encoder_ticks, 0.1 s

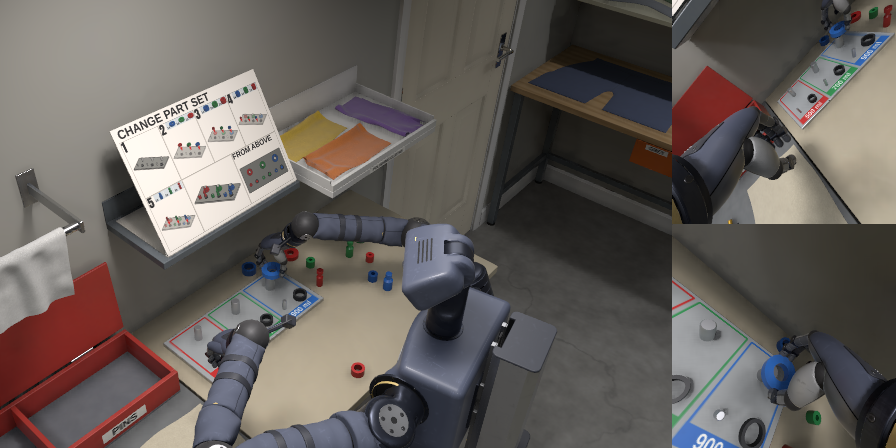R joints 65 47 -61 95 47 -77 49, 635 -262 88, -1 0 -100, 99 -11 -1, 51, tips 16 14 124, 24 80 125, 6 80 125, -10 43 56, -22 42 51. L joints 117 57 -107 130 76 -61 54, 460 150 188, 0 0 -100, -91 42 0, 21, tips 16 -29 124, 21 -65 125, 4 -64 125, -13 -65 122, -27 -67 109. Torso joints 620. Base. Camera -209 986 1431, 36 -70 -62, -87 -49 4
2789,2580,1358,3123,2579,1172,2600,51,16,14,124,24,80,125,6,80,125,-10,43,56,-22,42,51,3375,2698,834,3525,2908,1354,2659,21,16,-29,124,21,-65,125,4,-64,125,-13,-65,122,-27,-67,109,620,0,0,2048

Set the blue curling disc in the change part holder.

2780,2571,1355,3108,2566,1193,2596,37,18,47,116,22,62,122,6,64,121,-10,43,55,-21,42,51,3376,2698,834,3527,2908,1354,2660,21,15,-29,124,21,-65,125,4,-65,125,-13,-65,122,-28,-68,109,620,0,0,2048
